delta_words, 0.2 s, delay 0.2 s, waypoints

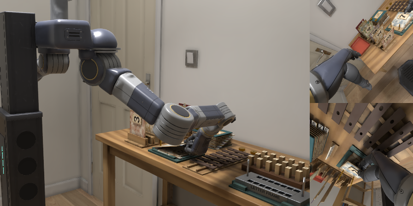R 134 393 1299, -63 19 75, 14 98 -13, 0, tips 15 41 123, 23 56 125, 6 55 126, -10 34 66, -21 41 52. L -266 184 1585, -10 99 -7, -92 -12 -37, 96, tips 15 12 123, 21 -106 124, 4 -106 125, -13 -107 122, -28 -104 102. Base. Camera 443, 0 18 98, 100 -2 0

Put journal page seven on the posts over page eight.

R right 0 tipnear 2 tipright 1 open 3t500498500i500503500m499503500r500501499l500500500 L right 0 tipaway 0 B499500500
